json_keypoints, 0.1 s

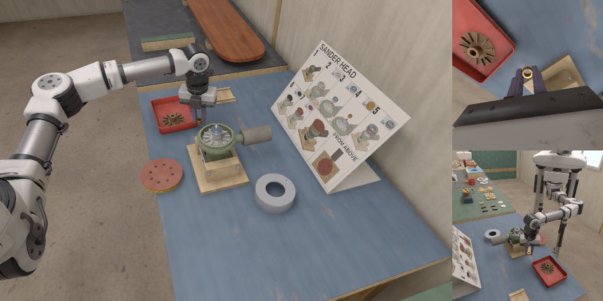R 839 -56 875, 0 0 -100, 26 -97 0, 19. Base. Camera 184 -419 1512, 64 26 -73, 40 -92 3
{"arm": {"points": [838.2, -56.2, 995.1, 833.7, -37.5, 875.1, 843.6, -74.7, 875.1]}, "base": [0.0, 0.0, 0.000]}

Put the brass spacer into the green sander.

{"arm": {"points": [838.4, -56.8, 1049.0, 836.0, -47.1, 929.0, 841.1, -66.4, 929.0]}, "base": [0.2, 0.0, 0.000]}
